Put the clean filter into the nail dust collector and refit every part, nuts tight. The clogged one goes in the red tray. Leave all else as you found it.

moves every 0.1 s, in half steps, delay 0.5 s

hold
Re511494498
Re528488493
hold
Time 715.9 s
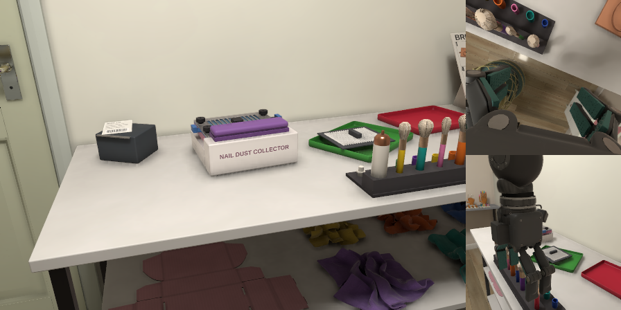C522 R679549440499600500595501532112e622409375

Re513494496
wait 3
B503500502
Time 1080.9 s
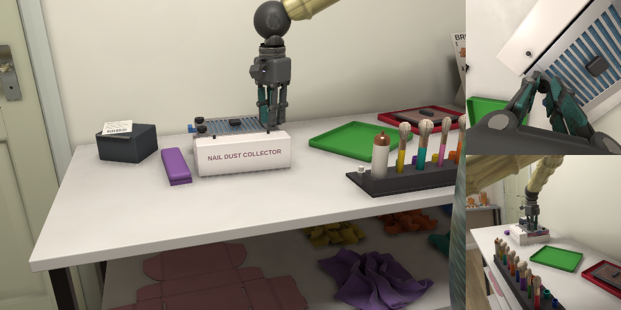C522 R521570490499600500466499594021e630461482

R500500500500602500500e467458466
R500500500500602500500
R500500500500602500500e461458458
R500500500500602498500
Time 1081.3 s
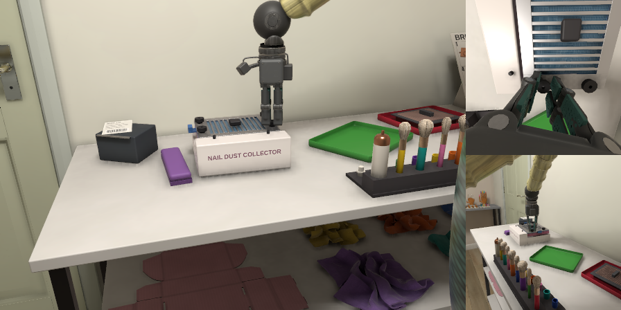C522 R521570490500600500533500594021e624452476

R500500500500602498500e455462453
R500500500500602500500
R500500500500602500500e449464446
R500500500500602498500e447468446
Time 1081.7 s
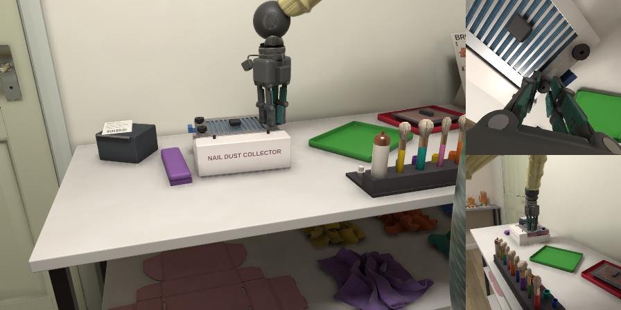C522 R521571490500600500590500543021e617443468

R500500500502602498500
R500500500502602498500e441474441
R500500500500600498500
R500500500500592498500
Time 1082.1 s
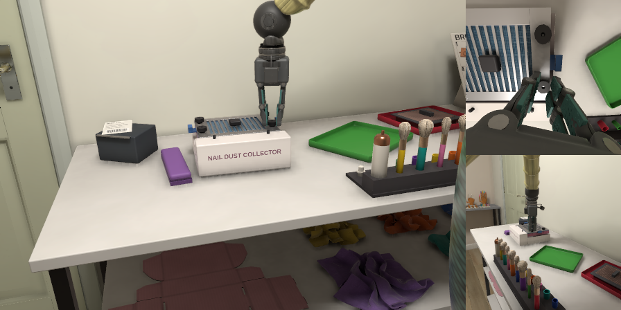C522 R521571489499600499594500467021e607435457

R500500500500586498500e448486448
R500500500500580498500
R500500500500570500500
R500500500502544500500
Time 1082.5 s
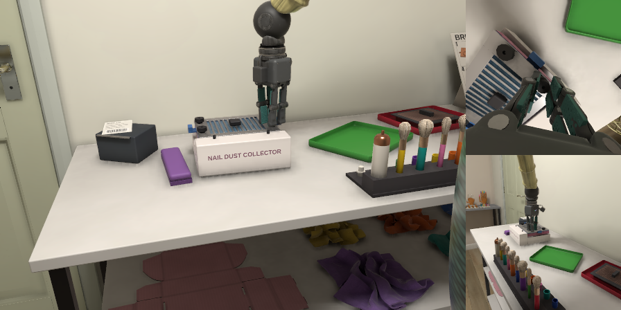C522 R521571489499600500537500407021e595429445

hold
R500500502500506500500
hold
hold
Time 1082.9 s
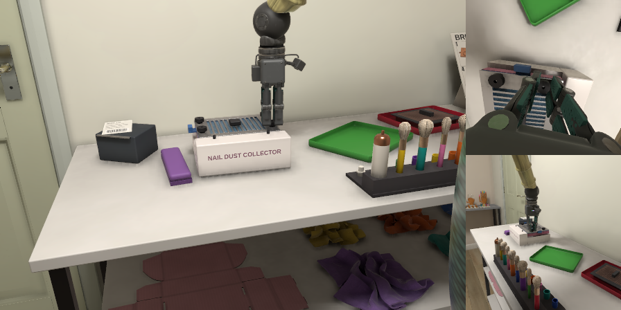C522 R521571489500600500488500401021e585427435

R500500500502518500500
R500500500502536500500e481498480
R498500500502546500500
R500498502502542500500
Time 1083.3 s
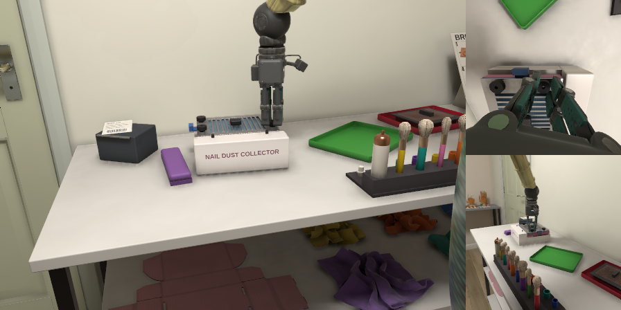C522 R522571489500600500481500402021e584427434

R500498500500524500500
R500498500500508500500
hold
hold
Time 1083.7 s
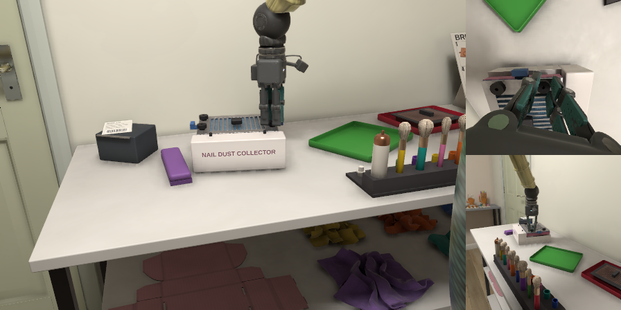C522 R521571489500600500457500410021e581427431

R500498500502502500511
hold
hold
hold
R500496500
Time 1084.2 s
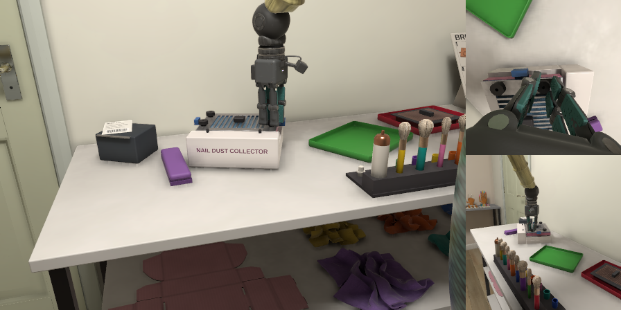C522 R521571489500600500451500413021e579427429

R500484498
R498466502500490500500
R491450506500472500500e532484506
R481452513498450500518e541490523
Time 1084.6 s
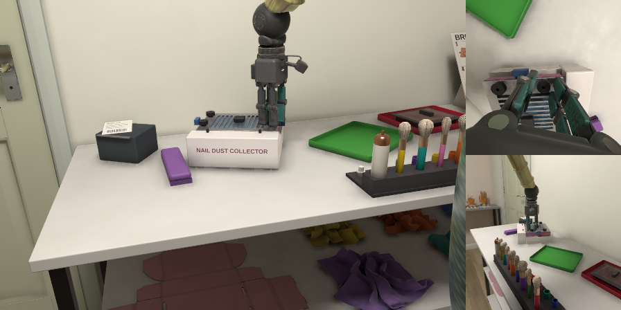C522 R521571489500600501450500413032e578427428

R473466517498426500500e541504544
R466482522500414500500e538518558
R466492522500410500500e533526563
R466496520500410500500e529532564
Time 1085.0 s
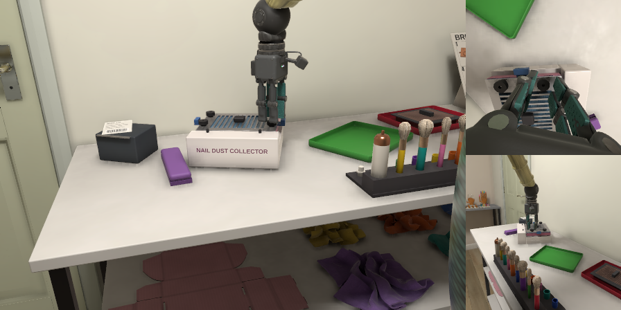C522 R521566490500600501456501410032e582424428

R466498520500410500500e527536564
R466502522500410500500e523540563
R466502522500410500500e520544560
R468502521500412500500e516546556
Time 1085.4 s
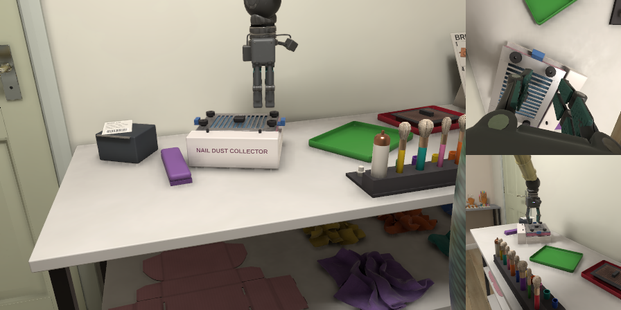C522 R514559494500600500520500402050e590427439

R468504519500414500500e514546549
R475510516500432502500e507538538
R486516510500462502500e502526525
R494514501500486500500e498514512
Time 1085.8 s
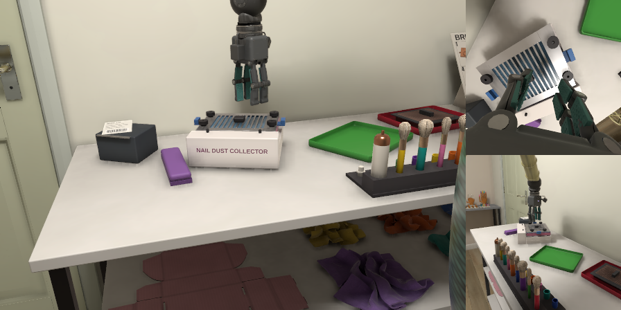C522 R506559499500600500578500438050e595436453

R498506498502496500500
hold
hold
R500500500
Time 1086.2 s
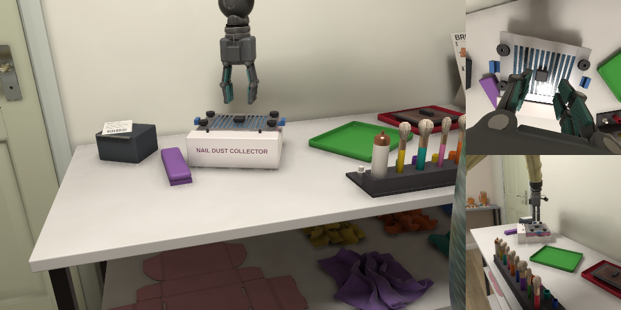C522 R501560503500600500598500480050e597444461

hold
hold
R500512500500500500492
R500526502
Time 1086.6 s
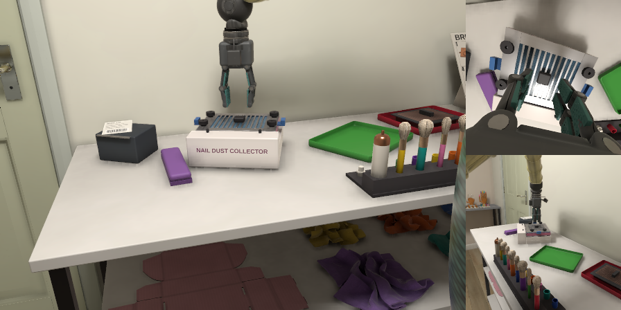C522 R501561503500600501599500484050e597445461

R500536502
R500538502
R502532500
R500524500
R500514498
